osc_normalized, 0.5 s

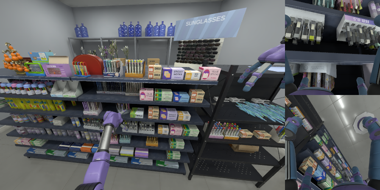R 432 -662 1404, 0 0 -100, 0 100 0, 195, tips 0 -110 179, 109 0 179, 0 109 179, -109 0 179. L 869 111 938, 71 -2 -71, -48 72 -50, 195, tips 0 129 166, 129 0 166, 0 -128 167, -129 0 166. Camera 111 -15 1562, 89 -15 -43, -16 -99 0

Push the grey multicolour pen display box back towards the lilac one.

[0.000, 0.000, 0.000, 0.000, 0.000, 0.000, -1.00, 0.000, 0.000, 0.000, 0.000, 0.000, 0.000, 0.000, 0.000, 0.000, 0.000, 0.000, 0.000, 0.141, 0.025, -0.047, 0.000, 0.001, 0.077, -1.00, 0.000, 0.000, 0.000, 0.000, 0.000, 0.000, 0.000, 0.000, 0.000, 0.000, 0.000, 0.000]
